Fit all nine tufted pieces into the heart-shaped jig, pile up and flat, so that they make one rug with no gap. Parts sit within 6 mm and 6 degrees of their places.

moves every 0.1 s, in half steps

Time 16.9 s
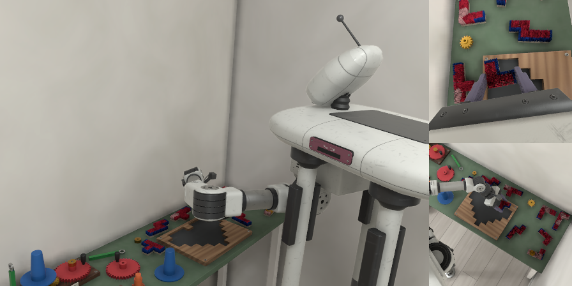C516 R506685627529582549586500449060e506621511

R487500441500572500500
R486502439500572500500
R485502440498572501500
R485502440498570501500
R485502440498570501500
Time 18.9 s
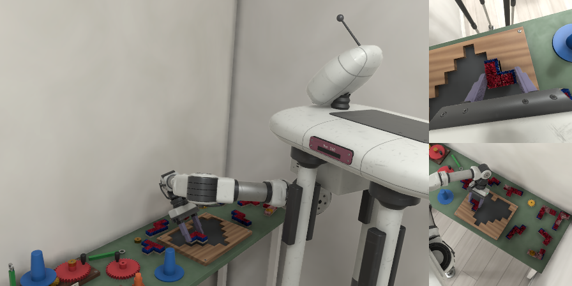C516 R496692586545582465440499420060e500616527

hold
hold
R500502500503502501500
R500504500
R500508500
R498510501
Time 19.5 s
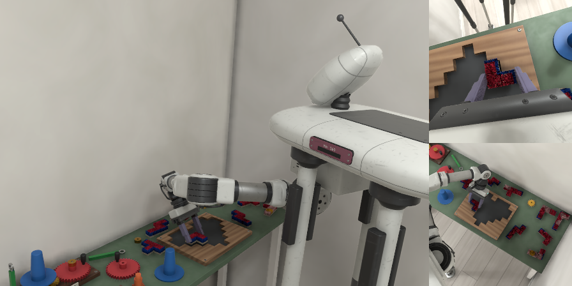C516 R496693586545583466439500420060e500616526

R498512501
R500510500
R503506496
R502504495
R502502495
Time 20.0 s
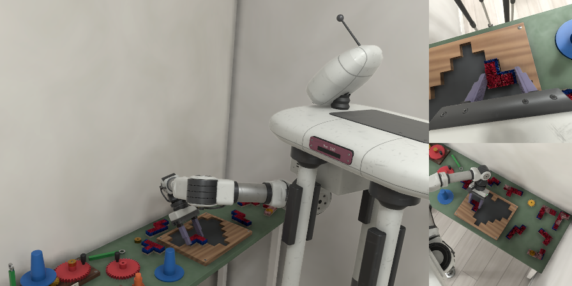C516 R496695585545583466439500420060e500618526

hold
hold
hold
R500500500500500500510
R500500500500500500506
hold
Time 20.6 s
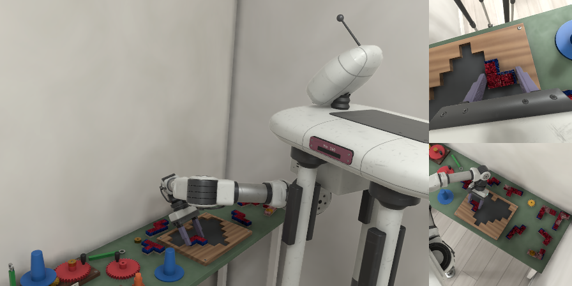C516 R496695585545583466440500420070e500618526

hold
R500498500
R498494501
R498482501
R500466500
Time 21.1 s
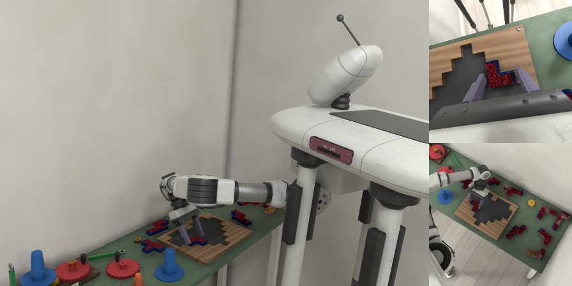C516 R496693585545583466439500420066e500617526

R502458508
R506462524504500503500
R514474549505500506478
R525486577508500511500
R530496601513498516500
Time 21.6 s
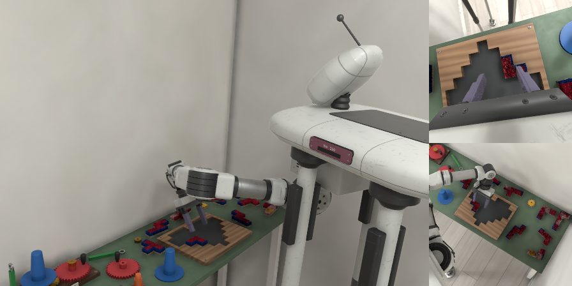C516 R499686597540586469439500420066e500613530

R533500616514498518500e489492565
R536500621515498519500
R537500623515498519500
R537500623515498519500
R537500623515500519500
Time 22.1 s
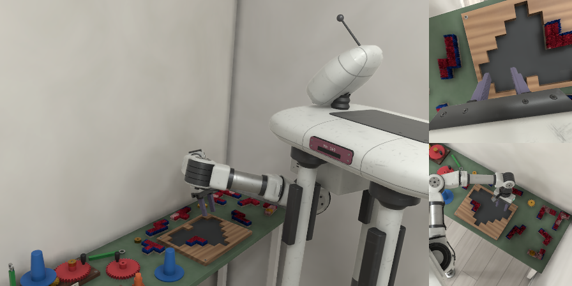C516 R508686628525595481441499419044e498611549

R537500623515500519500
R537500623516498519500
R536500621516498519500
R534500622515498519500
R535500624515498519500
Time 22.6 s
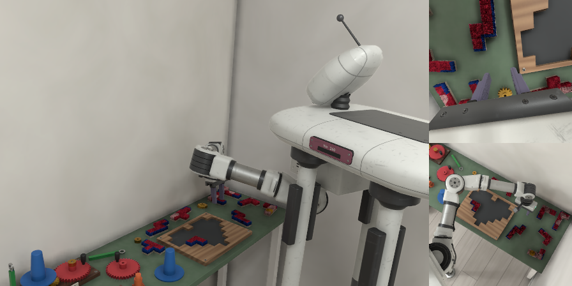C516 R518686659509599493442500419044e501611573

R537500623516500521500
R536500621516500521500
R536500621515498519500
R534504622515498519500
R533508620515498519500
